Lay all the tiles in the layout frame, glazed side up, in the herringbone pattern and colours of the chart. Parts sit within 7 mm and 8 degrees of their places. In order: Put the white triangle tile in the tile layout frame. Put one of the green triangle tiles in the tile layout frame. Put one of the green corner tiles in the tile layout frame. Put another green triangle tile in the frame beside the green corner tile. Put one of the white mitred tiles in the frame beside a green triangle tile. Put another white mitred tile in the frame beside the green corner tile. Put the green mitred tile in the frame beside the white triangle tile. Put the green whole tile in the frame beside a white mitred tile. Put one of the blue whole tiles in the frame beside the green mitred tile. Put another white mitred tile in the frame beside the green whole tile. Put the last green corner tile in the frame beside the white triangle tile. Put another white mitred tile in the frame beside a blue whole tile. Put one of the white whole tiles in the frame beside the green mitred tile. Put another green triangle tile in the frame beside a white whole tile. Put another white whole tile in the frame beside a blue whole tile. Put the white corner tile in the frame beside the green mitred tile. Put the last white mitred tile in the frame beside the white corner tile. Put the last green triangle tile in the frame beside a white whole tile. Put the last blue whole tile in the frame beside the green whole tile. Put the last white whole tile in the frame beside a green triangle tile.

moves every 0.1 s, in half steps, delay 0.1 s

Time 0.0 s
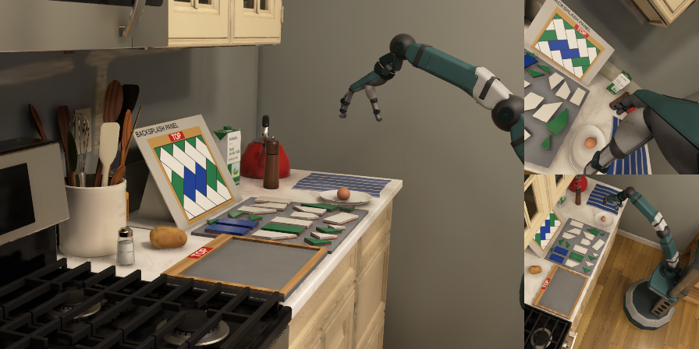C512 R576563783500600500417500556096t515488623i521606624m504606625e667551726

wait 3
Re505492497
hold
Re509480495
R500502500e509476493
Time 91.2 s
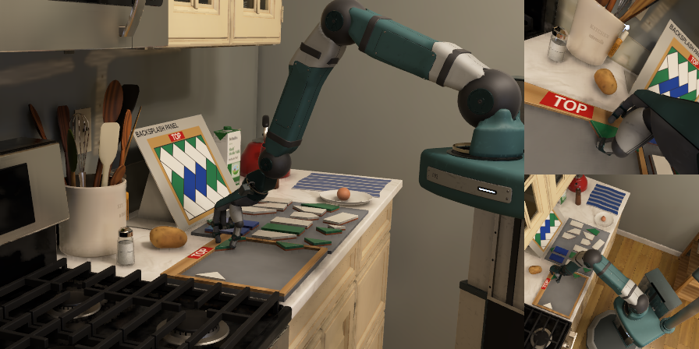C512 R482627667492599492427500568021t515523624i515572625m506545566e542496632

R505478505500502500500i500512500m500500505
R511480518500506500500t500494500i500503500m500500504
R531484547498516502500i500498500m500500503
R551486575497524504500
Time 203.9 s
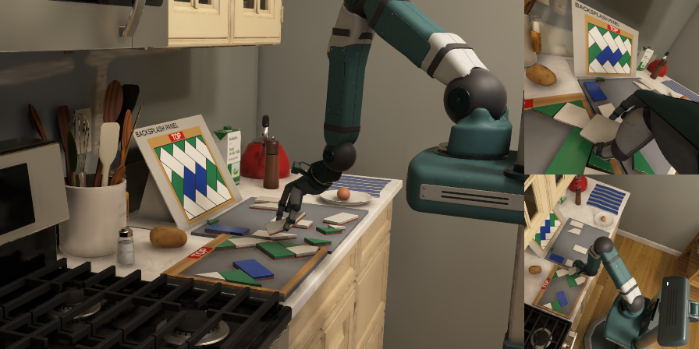C512 R517616672466594492469497595032t516514624i515577625m507545563e554482643

R517512377502468488500
R520512394501474490500
R517510418499480492500
R510506447499486496500
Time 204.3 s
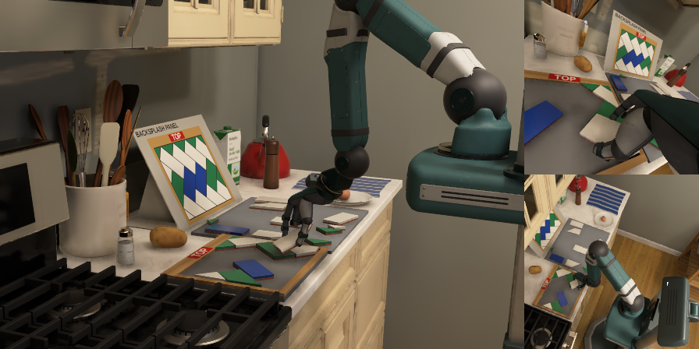C512 R521619649476596488450499587032t516514624i515577625m507545563e548481636

R504502474
R499500492500498500500
hold
hold
hold
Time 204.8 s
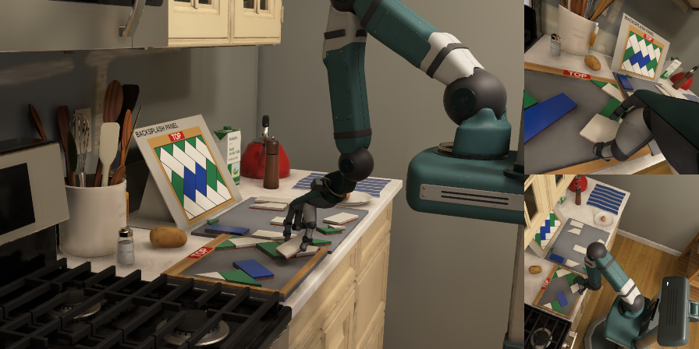C512 R522619644478597486447500585032t516514624i515577625m507545563e546482633

R498500500
hold
R500500500
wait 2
R502506500
R502514500500500498500
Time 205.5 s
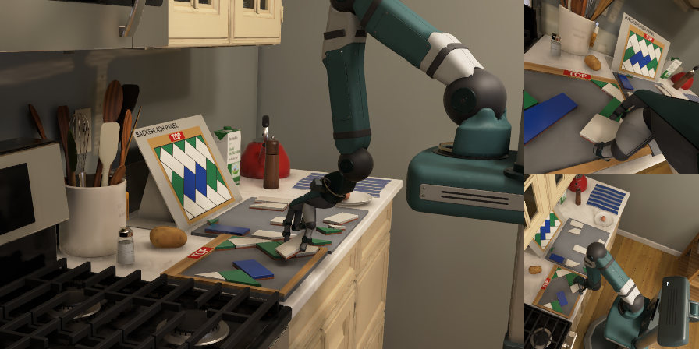C512 R522620644478597486447500585032t516514624i515577625m507545563e546482633

R502518500
R500516500
R500512500500500500500
R500508500
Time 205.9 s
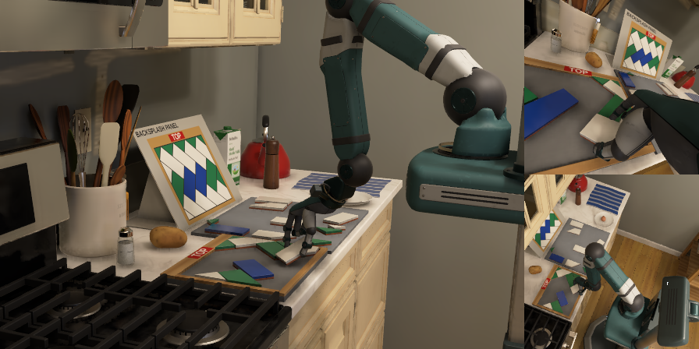C512 R522623644479597486446500584032t516514624i515577625m507545563e544485635

R502510502
R504512503
R504508503
hold
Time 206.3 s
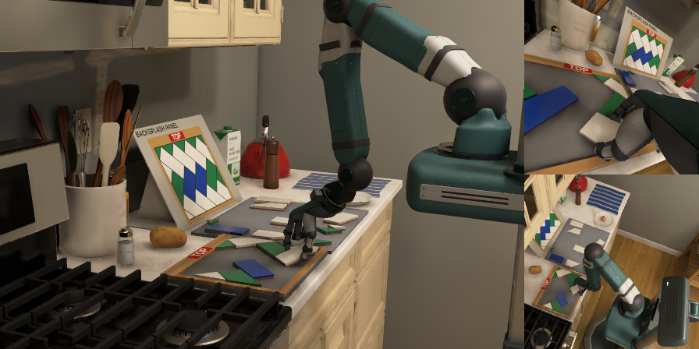C512 R523625644479597486447500584032t516515624i515577625m507545563e543488636

hold
R502500500t500509499i501492499
Rt500503500i500497500
Rt500499500i500501500
R500500500t500497500i500503500
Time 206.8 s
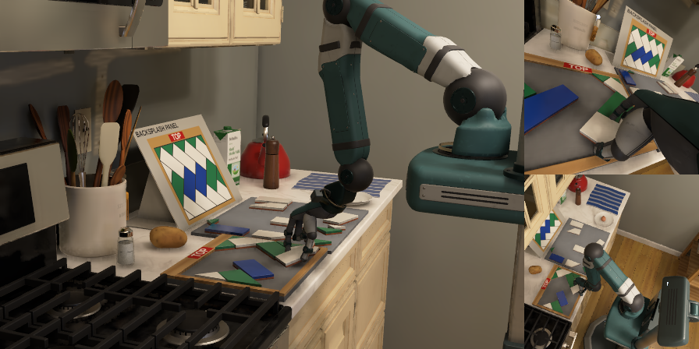C512 R523626644479597486447500585033t516514624i515578626m507545563e543488636

Rt500496500i500504500
hold
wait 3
Ri500501500m500499502
Rm500499506
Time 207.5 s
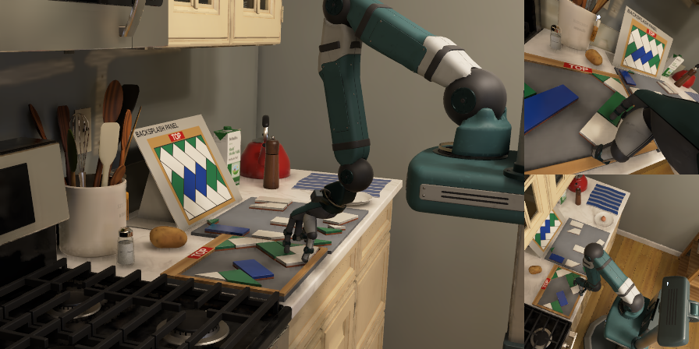C512 R523626644479597486447500585039t516510624i515582626m507545563e543488636

hold
Rt499501500m500500506
Rt499506500i500494500m500500507
R500494502t499512500i500488500
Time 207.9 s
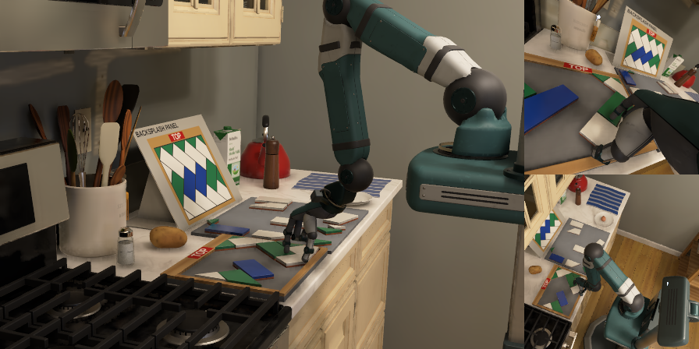C512 R523626644479597486447500585038t516510624i515583626m507544570e543488636

R498488500500498500500t500511500i501488500
R492484497500494498500t500510500i501494500
R479484489503488496500t500500499i500497500
R448482472507474495500t500503499i500492498m500500498
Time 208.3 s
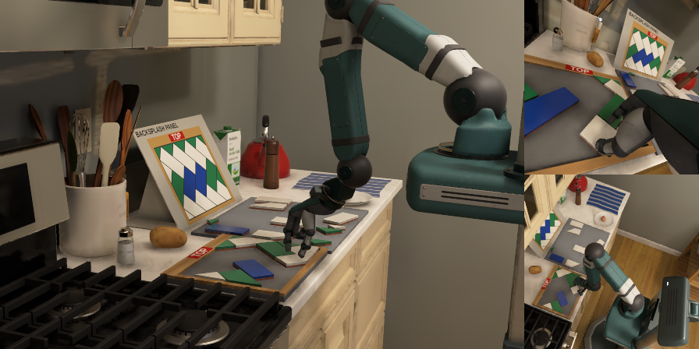C512 R522623644480597486444500583020t515522624i516571626m507544574e544486635

R420486455509460491500t500499500i500498500m499500500
R405490443512454490500t500505500i500496499m500500499
R403496435512452490500t500502501i500502501m500500501
R405500431513452492500t500502500i500498500
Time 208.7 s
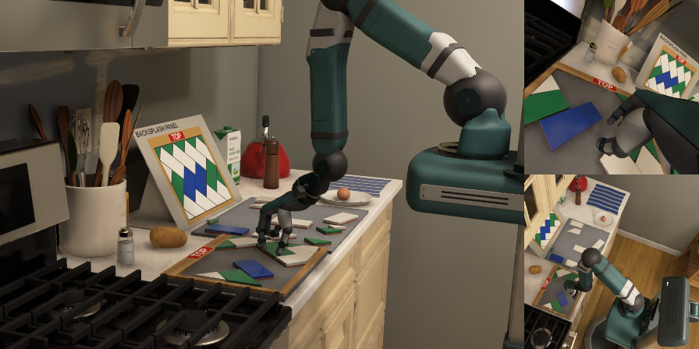C512 R506621635490599489423499564016t515524624i515567625m506543574e540482625

R411504430513454492500i500502500
R428508439511462494500
R450508454507474497500
R474504474504486499500
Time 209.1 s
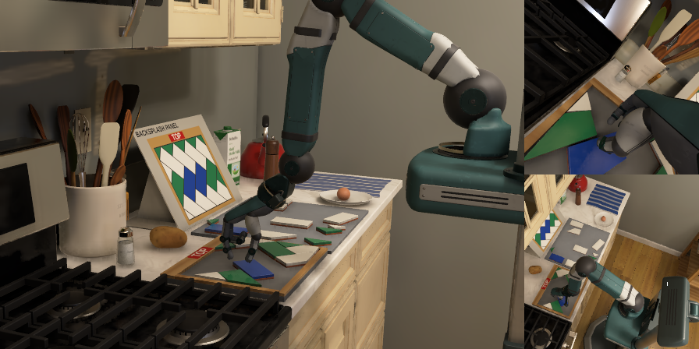C512 R489622623498600496407499538016t515525624i516568625m506544574e534483613

hold
hold
hold
B500500497
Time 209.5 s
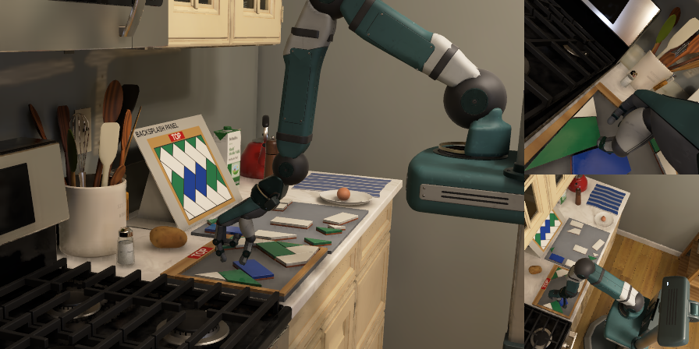C512 R487622621498600497406499534016t515525624i516569625m506544574e533483611

B500500489
B500500478
R502500502 B500500467
B500500457
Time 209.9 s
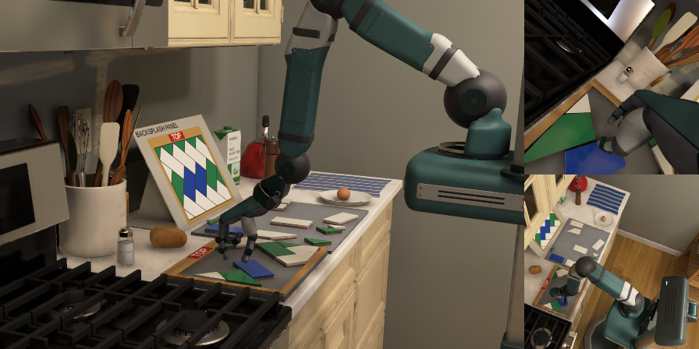C512 R489622626498600497407499538016t515525624i516569625m506544574e534483613

R500500502 B500500447
R500500502 B500500438
B500500431
B500500426
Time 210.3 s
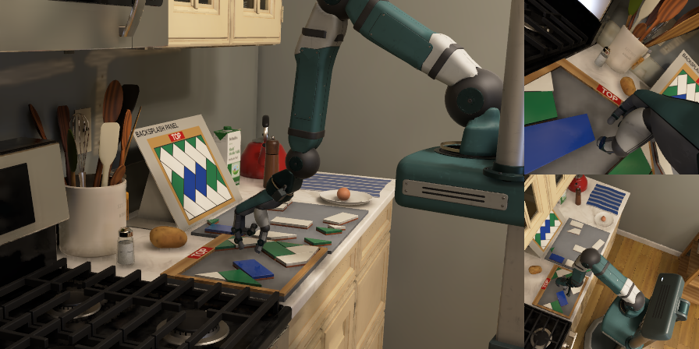C512 R498622646498600498415499553016t515525624i516569625m506544574e539483625

B500500422
R502500500500502500500 B500500419
B500500419
B500500419
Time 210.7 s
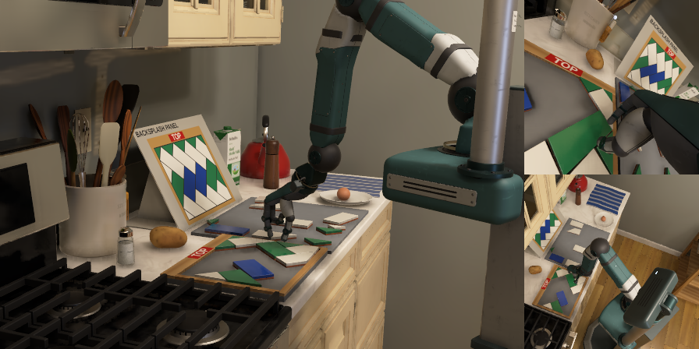C512 R515622671497600498430499571016t515525624i516569625m506544574e550483641

R500500500500500500500 B500500422
B500500426
B500500431
B500500439
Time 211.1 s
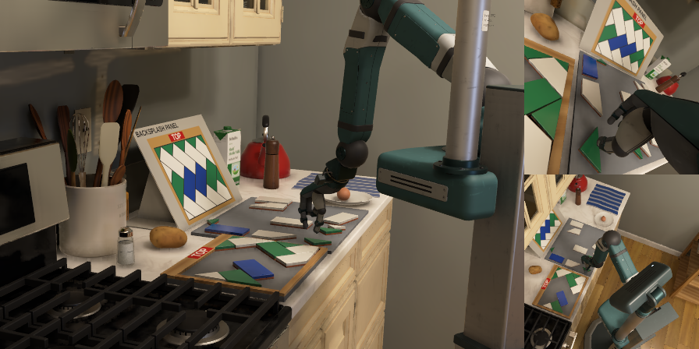C512 R537622691497600498447500585016t515525624i516569625m506544574e565484654

B500500447
B500500457
R498500500 B500500467
B500500479
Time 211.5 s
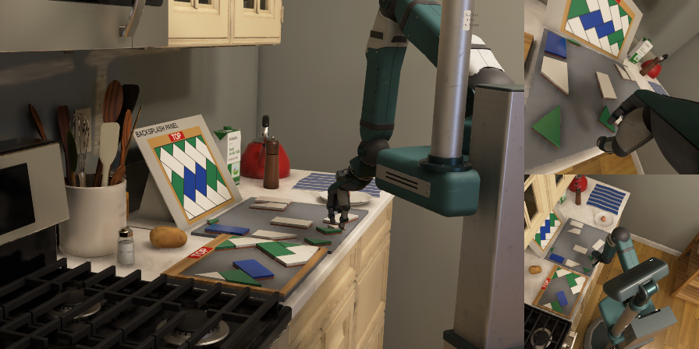C512 R554622701496600499460500592016t515525624i516569625m506544574e577484661

B500500490
R498500498
hold
hold
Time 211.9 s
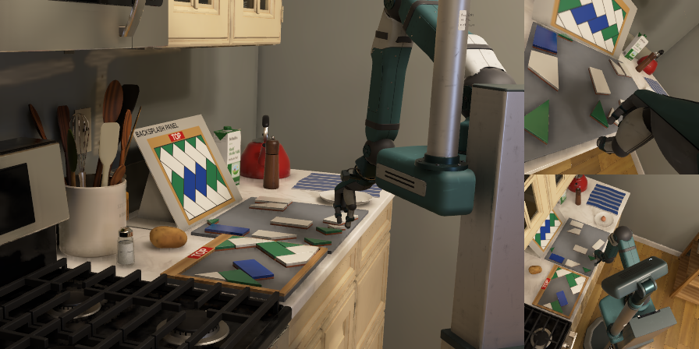C512 R557622703496600499463499593016t515525624i516569625m506544574e580484663

hold
R483494506500496500500
R460488512500492500500
R430490522500486498500
R404496530500482498500
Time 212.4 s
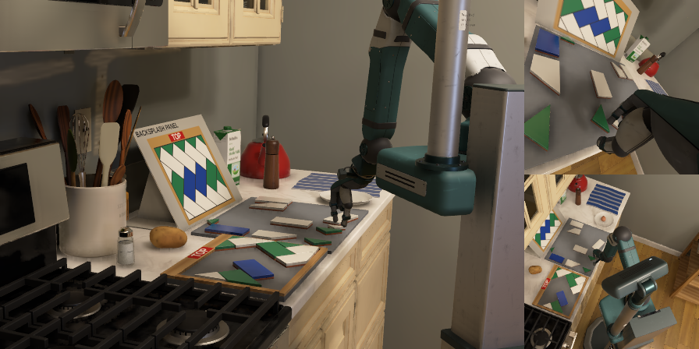C512 R553621704496600499460499592016t515525624i516569625m506544574e578483662

R389498536500480498500
R381500537502480498500
R381500537502480498500
R379500536502482498500
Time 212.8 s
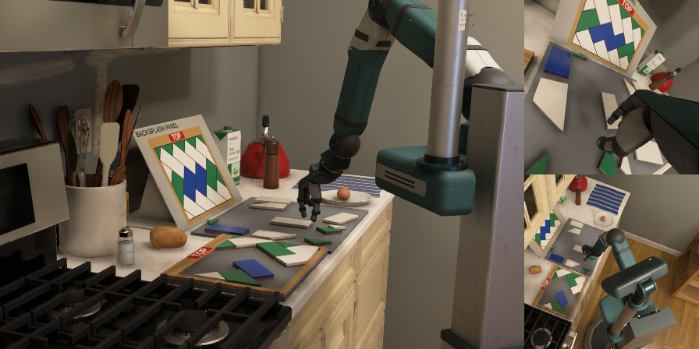C512 R531621711498600499448500585016t515525624i516569625m506544574e569487660

R379498536502484500500
R379500536502484500500
R379502536502486500500
R381504537502486500500
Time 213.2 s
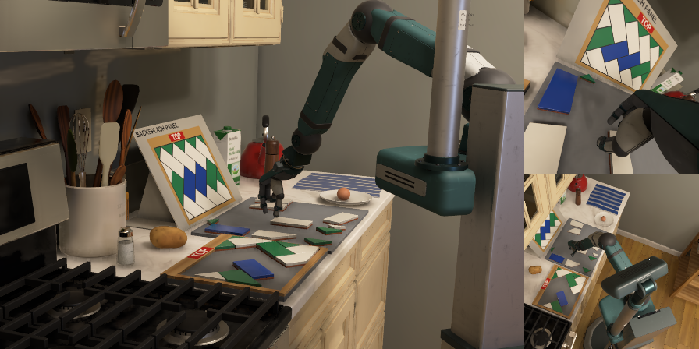C512 R506621720500600500437500578016t515525624i516569625m506544574e560497659

R385508535502486498500
R394512532502488500500
R413512525502492500500
R438510519502494500500
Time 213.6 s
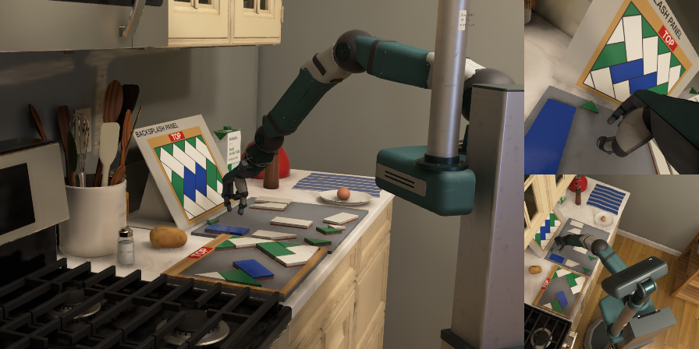C512 R482622727502600500430501572016t515525624i516569625m506544574e552515659

R468506509
R490502502
R498500500502500502500
R500500500
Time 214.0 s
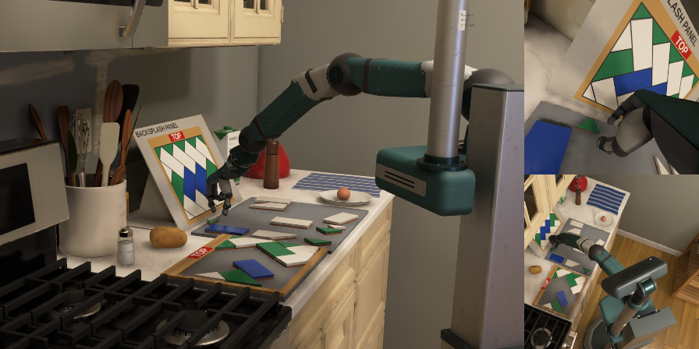C512 R474624730502600501428501570016t515525624i516569625m506544574e550525658

hold
hold
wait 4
R493510491500498500500
R485520481
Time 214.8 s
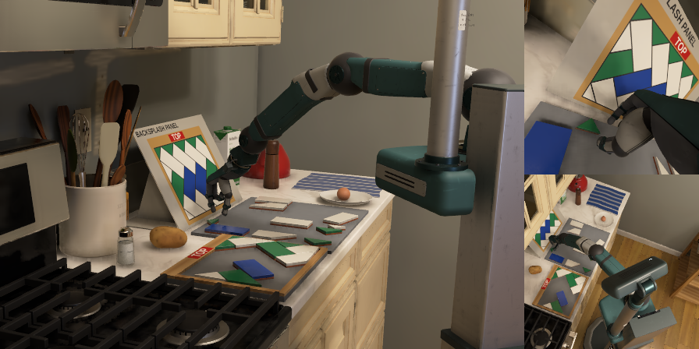C512 R474624730501600501428500570016t515525624i516569625m506544574e550525658

R481526479500498502500
R483522481
R490516488498500502500
R497510495
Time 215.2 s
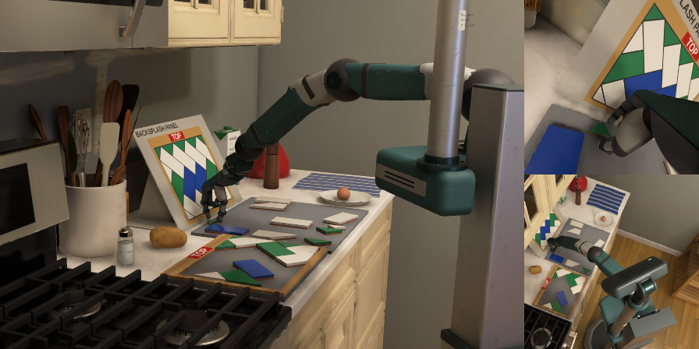C512 R471628726500600501427500568016t515525624i516569625m506544574e548528657

R498504500500500500500
R500502500
hold
hold
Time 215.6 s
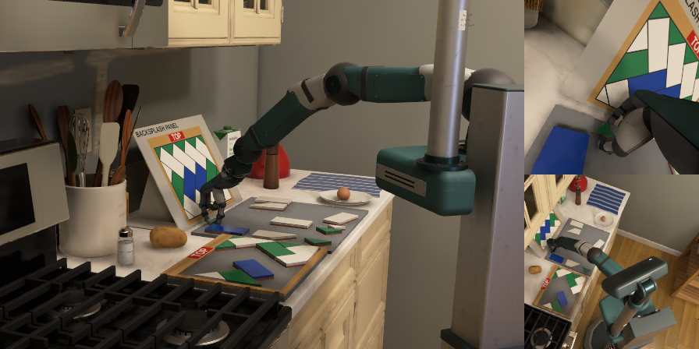C512 R470630725500600500427500569016t515525624i516569625m506544574e548530657

Rt500499501
hold
R502502500
hold
Rt499499500
Rt499498500
hold
Rt499505500i499497500
Ri500497500
Ri500497501
Rt500506499i500496500
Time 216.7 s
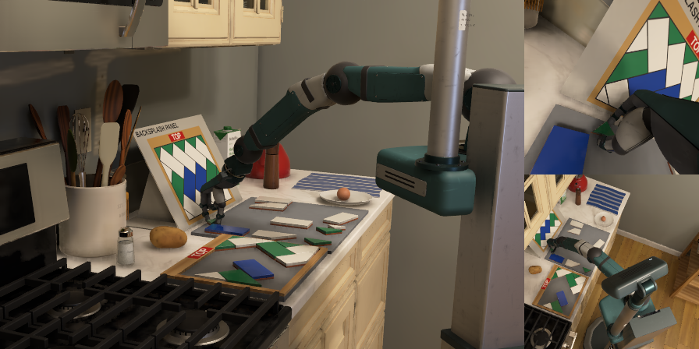C512 R470629725500600500427500569013t515527625i515567625m506544574e548530657

Rt500506500i500495500
Rt500505500i500494500
Rt500501499i500497499
Rt500505498i501494498m500500498
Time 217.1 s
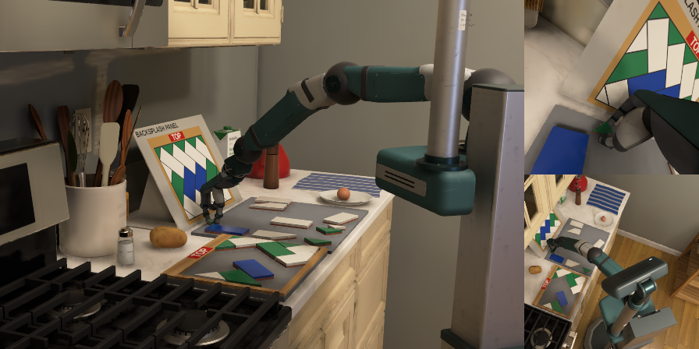C512 R470629725500600501427500569007t515532625i515564626m506544574e548530657

Rt501509497i502490497m500500497
Rt501510497i502490497m500500497
Rt501510497m500500497
R500494500i501490497m500500497
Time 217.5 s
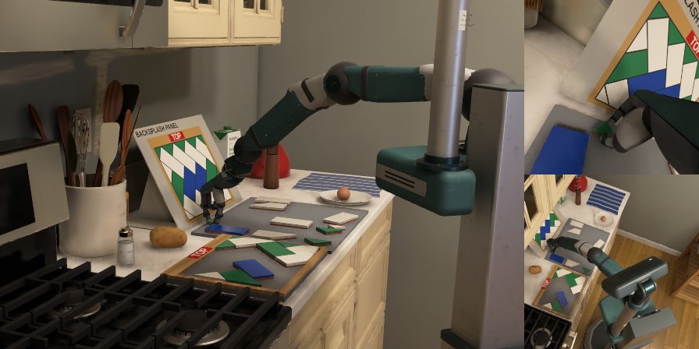C512 R470629726500600501427500569006t515532624i516563625m506544572e548530657

R500482500m500500497
R500470500t501508498i501492498m500500497
R500466500t500505499i501495499m500500497
R502478500t500504499i501496499m500500497
